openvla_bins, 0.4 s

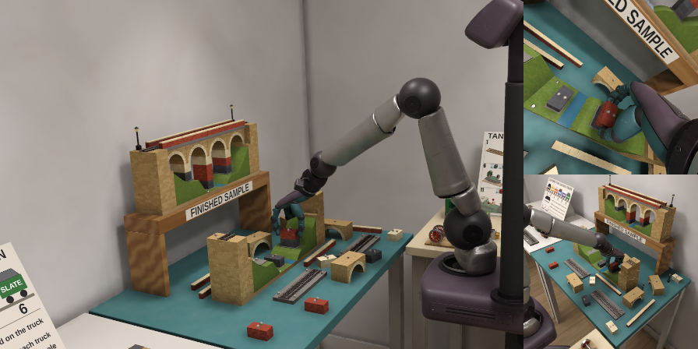R 82 169 1745, 6 97 21, -86 -6 51, 53, tips 15 12 124, 24 80 125, 7 80 125, -10 42 56, -22 42 51. Camera 643, -6 -97 -23

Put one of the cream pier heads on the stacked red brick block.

137 98 124 128 121 126 167 128 127 128 128 129 128 128 129 128 129 127 132 129 125 134
